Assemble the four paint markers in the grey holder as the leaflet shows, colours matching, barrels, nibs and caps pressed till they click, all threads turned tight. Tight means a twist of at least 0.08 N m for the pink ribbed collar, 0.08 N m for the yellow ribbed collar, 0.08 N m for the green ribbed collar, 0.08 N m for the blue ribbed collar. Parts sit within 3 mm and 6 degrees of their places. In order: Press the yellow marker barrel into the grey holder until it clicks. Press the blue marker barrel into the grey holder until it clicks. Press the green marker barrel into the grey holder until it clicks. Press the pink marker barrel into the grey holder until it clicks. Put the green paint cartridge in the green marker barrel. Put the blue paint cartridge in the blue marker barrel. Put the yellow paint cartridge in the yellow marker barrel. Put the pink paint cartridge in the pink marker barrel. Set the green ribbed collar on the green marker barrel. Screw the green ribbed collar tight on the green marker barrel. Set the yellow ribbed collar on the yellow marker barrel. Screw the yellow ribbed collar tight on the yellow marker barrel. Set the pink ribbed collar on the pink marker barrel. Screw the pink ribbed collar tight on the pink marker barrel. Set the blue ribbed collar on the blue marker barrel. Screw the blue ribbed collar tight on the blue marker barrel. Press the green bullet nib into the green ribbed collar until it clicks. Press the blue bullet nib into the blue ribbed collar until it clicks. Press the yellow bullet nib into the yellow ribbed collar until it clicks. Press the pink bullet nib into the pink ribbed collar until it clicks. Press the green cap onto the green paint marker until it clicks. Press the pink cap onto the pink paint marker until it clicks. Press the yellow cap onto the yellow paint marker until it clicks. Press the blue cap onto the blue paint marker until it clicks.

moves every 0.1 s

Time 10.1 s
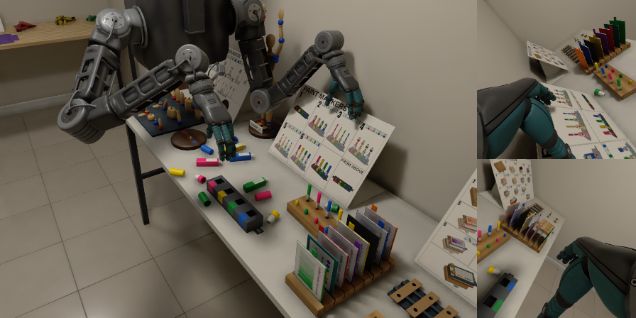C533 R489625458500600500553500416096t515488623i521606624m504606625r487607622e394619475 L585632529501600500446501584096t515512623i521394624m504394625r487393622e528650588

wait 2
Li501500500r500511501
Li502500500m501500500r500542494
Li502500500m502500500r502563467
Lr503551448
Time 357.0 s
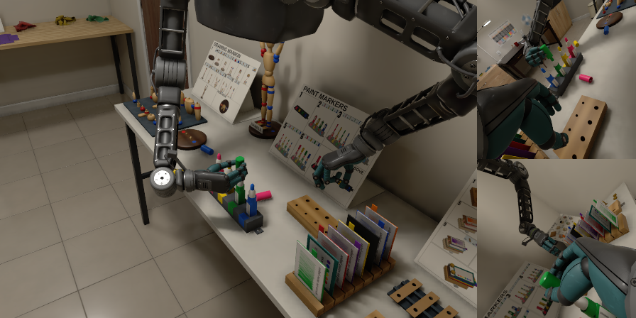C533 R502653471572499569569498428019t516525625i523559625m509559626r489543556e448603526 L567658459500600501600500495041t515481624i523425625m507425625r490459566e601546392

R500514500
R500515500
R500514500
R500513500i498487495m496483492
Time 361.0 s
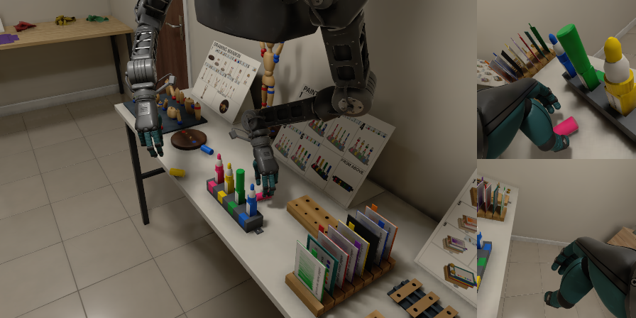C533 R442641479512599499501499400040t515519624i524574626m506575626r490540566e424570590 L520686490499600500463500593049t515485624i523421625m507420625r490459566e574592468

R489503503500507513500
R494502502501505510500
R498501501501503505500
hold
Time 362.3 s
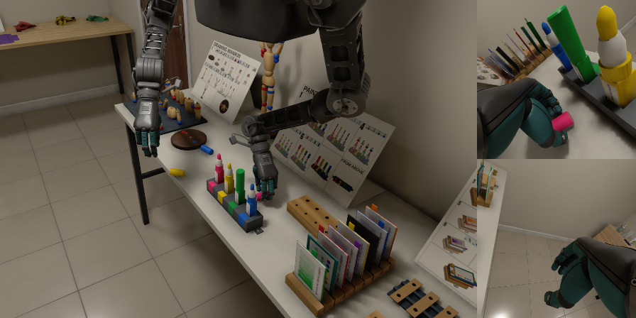C533 R439642480501600500495500400040t515519624i524574626m506575626r490540566e431573592 L520692491499600500464500593033t515477624i523430625m507428625r490459566e570594469

L500506499t500496500i500505500m500504500
Li500505500m500504500
L500500500501501500500t500496500i500505500m500504500
Lt500496500i500505500m500504500
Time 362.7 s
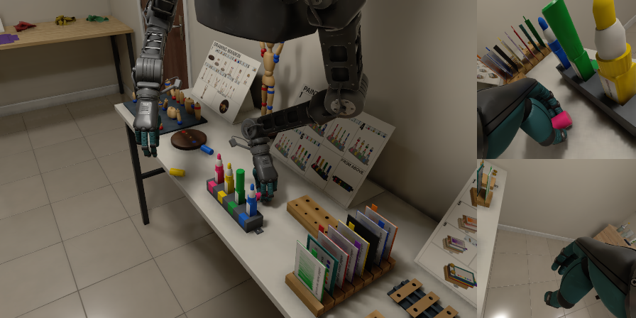C533 R439642480501600500495500400040t515519624i524574626m506575626r490540566e431573592 L520693490499600500464499593025t515474624i524436626m507433625r490459566e570594469

Lt500501500i500500499m500504500
Li500499500m500504501
Lt500498500i500501500m500499501
L500499500t501487498i499507499m500502499r500500499
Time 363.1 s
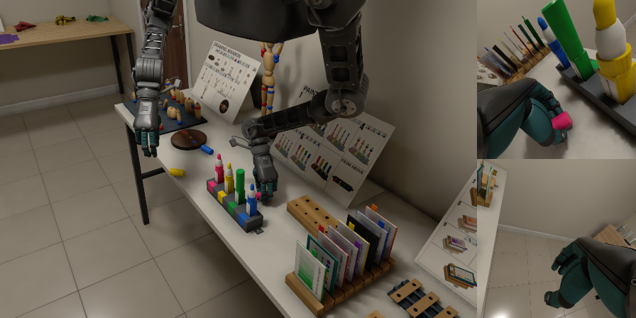C533 R439642480501600500495500400040t515519624i524574626m506575626r490540566e431573592 L520693490499600501464499593024t515475625i524436626m507436626r490459566e570594469

L500494500t502476494i498512497m499508496r500500497
L500487500t503471489i498515494m499513493
L499480501499502501500m499513494r500500497
L496473502498505502500t504471489i498517494m499514494r500500497
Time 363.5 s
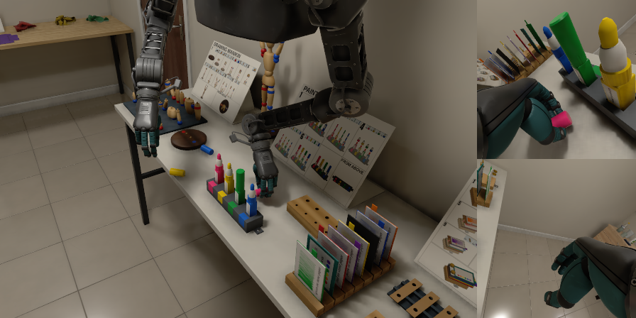C533 R439642480501600499495500400040t515519624i524574626m506575626r490540566e431573592 L520688490498600500465499594020t514472624i524437625m506436624r490459563e573593469

L493468503498511505500e515497488
L488465503498517509500m500513495r500500497
L485463503498522512500
L482463505499527515500r500499497
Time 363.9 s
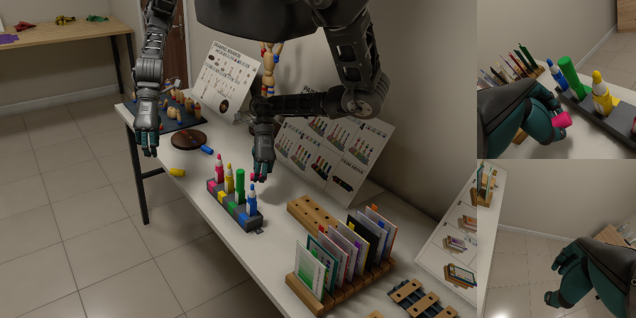C533 R439642480501600499495499400040t515519624i524574626m506575626r490540566e431573592 L515673492486599499489499599019t514472624i524438625m507437625r490459559e580591462

L482466504500531518500
L482470502502533519500
L482474501505534519500i497515495r500499498e509498441
L481477501508536519500
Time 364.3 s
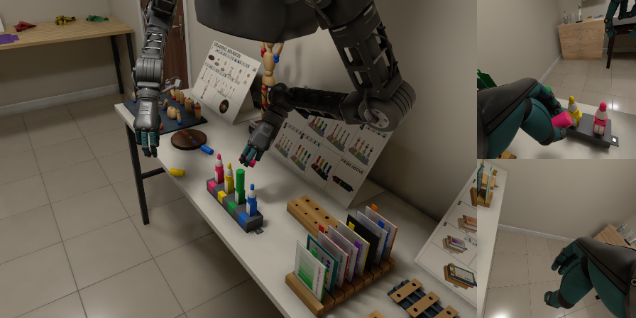C533 R439642480501600499495500400040t515519624i524574626m506575626r490540566e431573592 L506659494464592515536499593019t514472624i524438625m507437625r490458557e586590441

L481480500511537519500
L482483500514537518500
L482485499516537516500
L481487499518537513500e480485440
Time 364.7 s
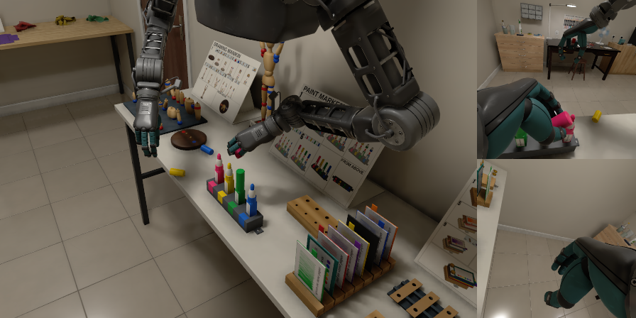C533 R439642480501600499495499400040t515519624i524574626m506575626r490540566e431573592 L498650496461575553580500560020t514472624i524438626m507437625r490458556e584585414

R500500500 L481489500520538510500e473488448
L481491500521537508500e471492461
L485494499518531505500e479498480
L490499499513523500500e497505505
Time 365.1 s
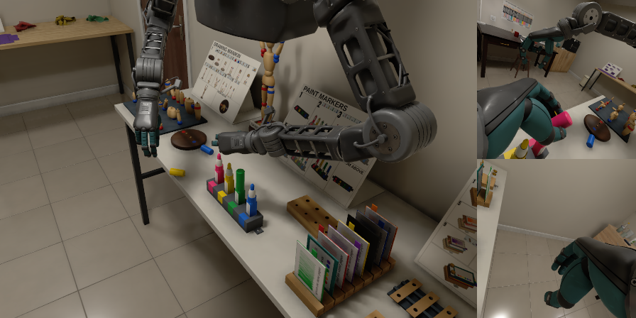C533 R439642480501600499495499400040t515519624i524574626m506575626r490540566e431573592 L492645498489551585599501512020t514472624i524438626m507437625r490458556e574582398

L493501500511519498500e499510513
L492499501511518500500e486511505
L487499500513521500500e466514498
L484501503517529496500e445520501
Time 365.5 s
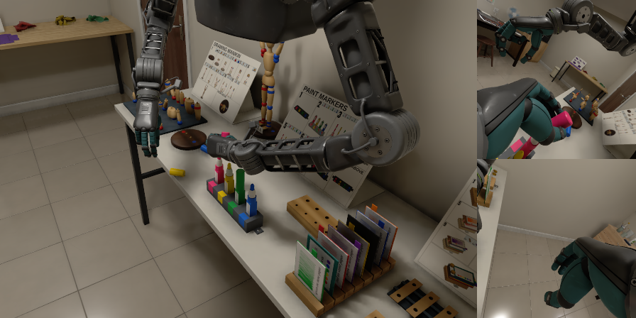C533 R439642480501600500495500400040t515519624i524574626m506575626r490540566e431573592 L490644498517536592598500482020t514472624i524438626m507437625r490458556e567587400

L483504505519534493500
L484506505518533492500
L488509504514529492500
L493512505510524492500
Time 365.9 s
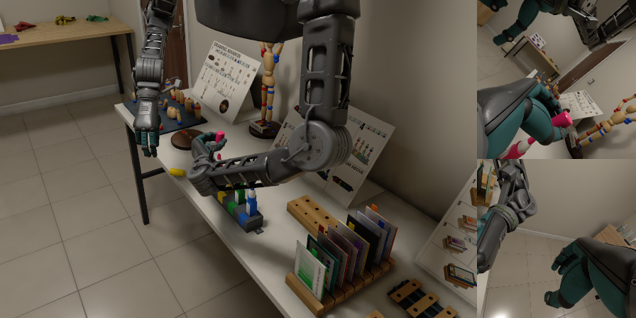C533 R439642480500600500495500400040t515519624i524574626m506575626r490540566e431573592 L485646500561508579579500438020t514472624i524438626m507437625r490458556e538596408

L495512504507517494500
L498512502503509496500t505470489i498516494m498512496r499499500
L500510500501504498500
hold
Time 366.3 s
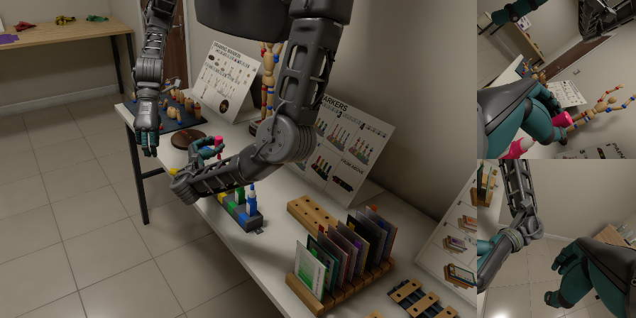C533 R439642480501600500495500400040t515519624i524574626m506575626r490540566e431573592 L484650500574499567567500426020t515472624i524438626m506437625r489457556e525598416

L500501501
hold
hold
L500501500499500500500
L500503501498500499500
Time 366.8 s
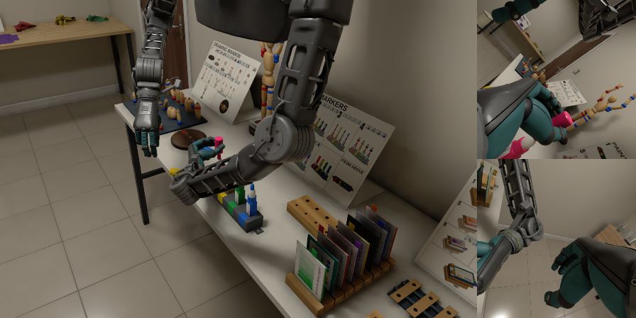C533 R439642480501600500495500400040t515519624i524574626m506575626r490540566e431573592 L484651500574499567567500426020t515472624i525438626m506437625r489457556e525598417

L500503501498500499500
L499503501498500500500
L499507500
L500511500
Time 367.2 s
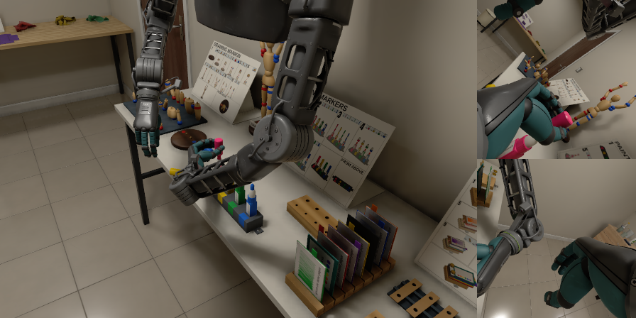C533 R439642480501600499495500400040t515519624i524574626m506575626r490540566e431573592 L484653501574500567567497426020t515472624i525438626m506437625r489457556e524598417

L501514500
L500515500
L499514500
L500513500
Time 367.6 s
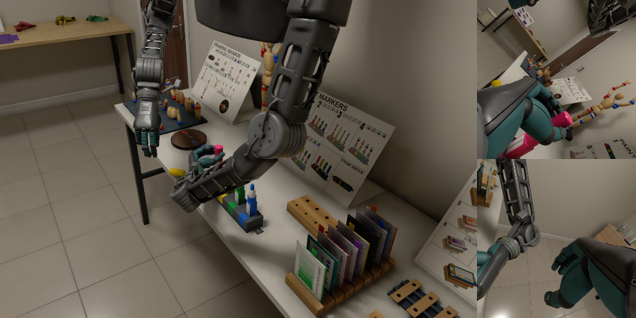C533 R439642480501600500495500400040t515519624i524574626m506575626r490540566e431573592 L484659501574500567567497426020t515472624i525438626m506437625r489457556e521599423

L501510500
L500508500
L500507500499500500500
L500506500
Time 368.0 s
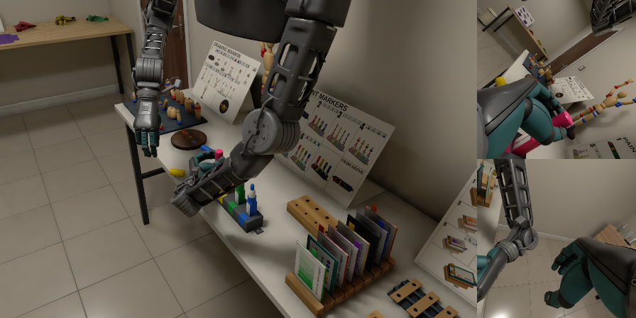C533 R439642480501600500495500400040t515519624i524574626m506575626r490540566e431573592 L484663501574500567567497426020t515472624i525438626m506437625r489457556e518599426

L501506499
L502507499
L502507499t501470489i496518494m500511496
L502506499498500500500
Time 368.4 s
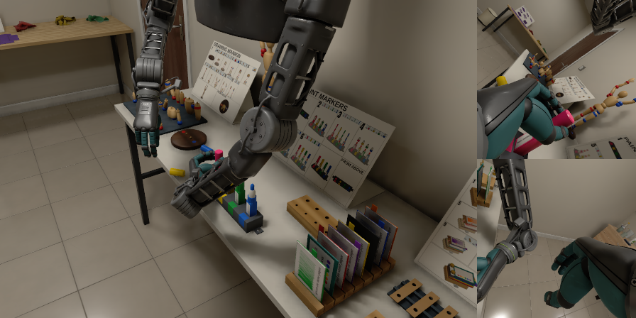C533 R439642480501600500495500400040t515519624i524574626m506575626r490540566e431573592 L484664501574500567567498426020t519472625i525438626m506437626r489457556e517599429

Lt499470488m500511495
L502505498
Lt498471489
hold
R500500500500500501500t500495501i500505500m500505500 Lt497478492i497513495m499508496
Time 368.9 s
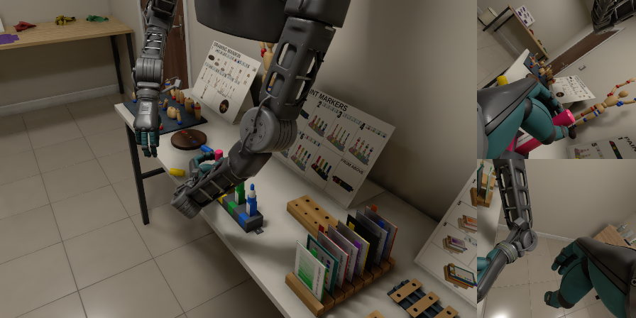C533 R439642480501600500495500400040t515519624i524574626m506575626r490540566e431573592 L484665501574500567567497426020t519472625i525437626m507437626r489457556e517599428

R496503503t500495501 L501503500499500500500t499492498i499505499m500503499
R493506507500501501500t500496500 L500501501500500500500t500501500i500499500m500499500
R492512514500502502500 L500500501t500503500i500497500m500497500
R495519521500503504500 L500500500t499504500i500495500m500495500
